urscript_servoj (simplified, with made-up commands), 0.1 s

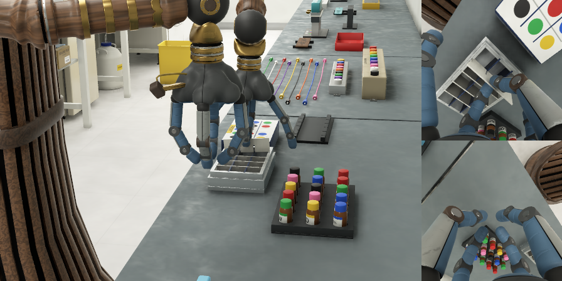R joints 96 49 -104 112 47 -94 -71, 487 -470 193, 0 0 -100, 0 100 0, 29, tips 0 -24 179, 24 0 179, 0 24 178, -24 0 178. L joints 21 65 -121 93 62 -62 -9, 514 -22 80, -3 -3 -100, 8 100 -3, 0, tips 0 8 178, 116 0 177, 0 -8 178, -115 0 177. Torso joints 667. Camera 676 -1697 625, -14 94 -31, 99 14 -2
right: servoj([1.6838, 0.8589, -1.8158, 1.9570, 0.8282, -1.6452, -1.2360])
right: rq_move(217)
right: set_thumb([0.000, -0.024, 0.179])
right: set_index([0.024, 0.000, 0.179])
right: set_middle([0.000, 0.024, 0.178])
right: set_ring([-0.024, 0.000, 0.178])
left: servoj([0.3588, 1.1312, -2.1099, 1.6232, 1.0833, -1.0844, -0.1550])
left: rq_move(255)
left: set_thumb([0.000, 0.008, 0.178])
left: set_index([0.116, 0.000, 0.177])
left: set_middle([0.000, -0.008, 0.178])
left: set_ring([-0.115, 0.000, 0.177])
set_torso([0.667])

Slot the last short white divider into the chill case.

right: rq_move(218)
right: set_middle([0.000, 0.024, 0.179])
right: set_ring([-0.024, 0.000, 0.179])
left: servoj([0.3591, 1.1280, -2.1109, 1.6228, 1.0852, -1.0852, -0.1560])
left: set_thumb([0.000, -0.012, 0.163])
left: set_middle([0.000, 0.023, 0.154])
left: set_ring([-0.116, 0.000, 0.177])
